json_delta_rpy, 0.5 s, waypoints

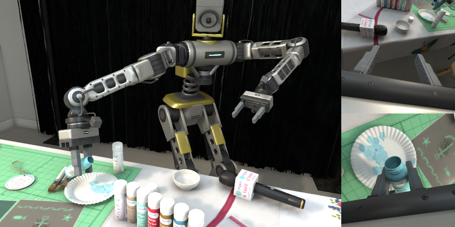R 424 -701 72, 39 -6 -92, 53 -80 28, 31. L 465 -126 159, 28 -86 -42, -95 -31 0, 70. Camera 1096 -808 481, -81 47 -34, 49 87 3

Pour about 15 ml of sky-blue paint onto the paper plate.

{"right": {"position": {"x": -4.0, "y": -4.4, "z": -12.5}, "rotation": {"roll": -11.2, "pitch": 10.8, "yaw": -1.1}, "grip": 0.25}, "left": {"position": {"x": 0.1, "y": -0.4, "z": 0.0}}}
